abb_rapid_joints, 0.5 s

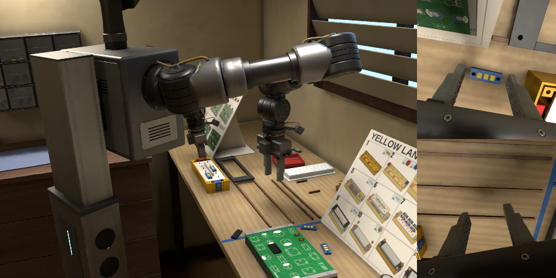R joints 105 46 -121 136 -68 -7 8, 372 -296 882, 0 1 -100, -20 -98 -1, 47. L joints 88 24 -117 107 -59 -15 -39, 479 164 784, 10 -6 -99, -50 -86 0, 58. Torso joints 715. Base. Camera -565 -1069 1415, 62 71 -32, 74 -67 -6
T_ROB_R: MoveAbsJ [104.7,45.7,-121.2,136.4,-68.0,-7.4,8.2], vmax, fine, tool0;
T_ROB_R: g_MoveTo 46.9;
T_ROB_L: MoveAbsJ [87.9,23.9,-116.9,107.5,-59.5,-15.3,-39.5], vmax, fine, tool0;
T_ROB_L: g_MoveTo 58.2;
Set_torso [714.9];
Set_base [0.0,0.0,0.0];

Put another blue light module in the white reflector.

T_ROB_L: MoveAbsJ [89.2,24.1,-116.4,108.6,-60.5,-14.4,-38.4], vmax, fine, tool0;
T_ROB_L: g_MoveTo 32.9;
